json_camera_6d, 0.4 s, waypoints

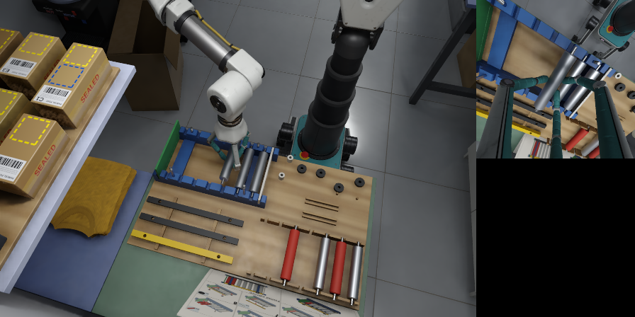R -17 2 1019, 2 50 87, 96 23 -15, 30, tips 0 -24 200, 16 12 199, -15 12 199. Base. Camera 1765, -2 -49 -87
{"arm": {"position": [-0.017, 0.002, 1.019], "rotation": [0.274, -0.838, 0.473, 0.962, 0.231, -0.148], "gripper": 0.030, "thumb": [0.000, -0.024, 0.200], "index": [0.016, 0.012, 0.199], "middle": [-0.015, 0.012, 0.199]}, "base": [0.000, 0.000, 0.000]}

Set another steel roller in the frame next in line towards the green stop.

{"arm": {"position": [-0.017, 0.009, 1.036], "rotation": [0.273, -0.838, 0.473, 0.962, 0.232, -0.146], "gripper": 0.015, "thumb": [0.000, -0.018, 0.199], "index": [0.016, 0.009, 0.198], "middle": [-0.015, 0.009, 0.198]}, "base": [0.000, 0.000, 0.000]}
